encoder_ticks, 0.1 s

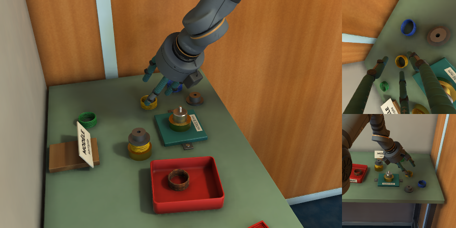R joints 68 -53 67 84 -90 30 -34, 602 -409 54, 26 -52 -81, -96 -4 -29, 66. Torso joints 882. Camera 761 395 580, -20 -78 -59, -97 25 0
2824,1444,2806,3009,1019,2388,1662,66,882

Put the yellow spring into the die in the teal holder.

2769,1521,2852,2945,1041,2378,1621,70,882
